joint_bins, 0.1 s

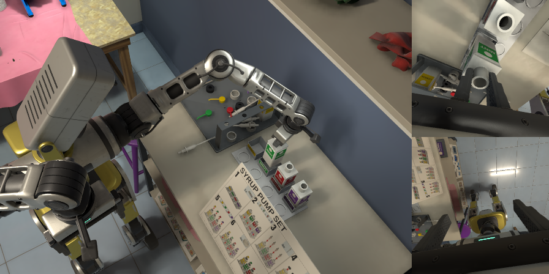R joints 161 3 -124 64 -18 107 -131, 340 -25 586, 0 0 -100, 0 -100 0, 110. L joints -13 110 -17 69 116 -80 -20, 292 642 207, -17 -1 -99, 10 -99 -1, 26. Torso joints 479. Base. Camera 642 -20 1302, -40 36 -84, 62 78 4

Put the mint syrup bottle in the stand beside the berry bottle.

128 128 128 128 128 128 128 255 125 125 130 128 127 130 129 1 128 128 128 128
